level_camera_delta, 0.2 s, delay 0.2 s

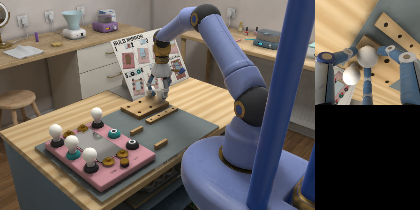R 23 623 1312, 0 100 0, -63 0 -78, 47, tips 0 -31 147, 27 16 146, -28 16 146. Base. Camera 696, 0 46 89, 100 -1 0

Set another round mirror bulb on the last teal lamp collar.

R500500500500500500490t500503500i497498500m504497500 B500500500
